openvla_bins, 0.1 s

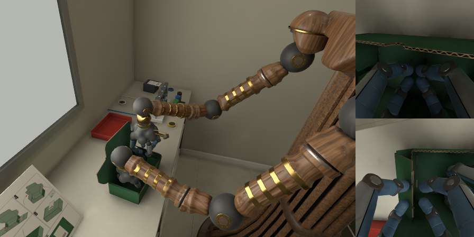R -165 160 1022, -7 74 66, -90 25 -37, 33, tips 0 -28 177, 25 0 176, 0 24 176, -32 0 176. L -207 293 1000, 2 52 85, 42 77 -48, 15, tips 0 17 177, 18 0 179, 0 -18 179, -17 0 178. Base. Camera 846, 12 -82 -56

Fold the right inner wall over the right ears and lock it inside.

128 128 128 128 128 128 40 128 128 128 128 128 128 128 128 128 128 128 128 128 128 128 128 128 128 49 128 128 128 128 128 128 128 128 128 128 128 128 128 128 128
